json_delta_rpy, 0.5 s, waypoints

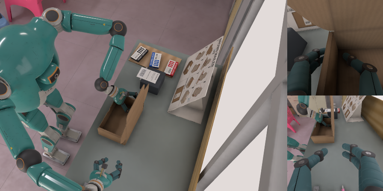R 608 -286 183, 2 83 -56, 100 -2 0, 36, tips 0 -28 146, 12 26 146, -12 26 146. L 576 104 26, 80 13 -59, 0 -98 -21, 38, tips 0 28 145, 12 -27 147, -12 -27 146. Base. Camera 813 -632 1358, -14 52 -84, 93 36 6

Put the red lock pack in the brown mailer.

{"right": {"position": {"x": 0.0, "y": -0.1, "z": -0.3}, "thumb": {"thumb_x": 0.0, "thumb_y": 0.2, "thumb_z": 0.0}, "index": {"index_x": 0.0, "index_y": -0.3, "index_z": 0.1}, "middle": {"middle_x": 0.0, "middle_y": 0.1, "middle_z": -0.1}}, "left": {"position": {"x": -1.3, "y": 0.0, "z": 37.9}, "rotation": {"roll": -5.6, "pitch": 2.6, "yaw": -0.2}, "grip": 0.32, "thumb": {"thumb_x": 0.0, "thumb_y": 0.4, "thumb_z": 0.8}, "index": {"index_x": 0.0, "index_y": -1.1, "index_z": 0.0}, "middle": {"middle_x": 0.0, "middle_y": -1.8, "middle_z": 0.1}}, "base": {"forward": 0.0, "left": -0.1, "turn_left": 0.0}}
